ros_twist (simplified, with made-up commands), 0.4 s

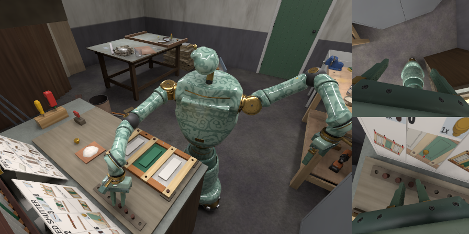R 703 -232 70, 33 9 -94, 26 -96 0, 28. L 283 538 217, 0 0 -100, 70 -71 0, 110. Base. Camera 978 119 827, -75 -26 -61, -34 94 1

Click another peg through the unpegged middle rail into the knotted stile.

right_twist: {linear: {x: 0.002, y: -0.001, z: -0.031}, angular: {x: 0.00, y: 0.00, z: 0.00}}
right_gripper: {position: 0.028}
left_twist: {linear: {x: 0.000, y: 0.000, z: 0.000}, angular: {x: 0.00, y: 0.00, z: 0.00}}
left_gripper: {position: 0.110}
cmd_vel: {linear: {x: 0.000, y: 0.000}, angular: {z: 0.000}}
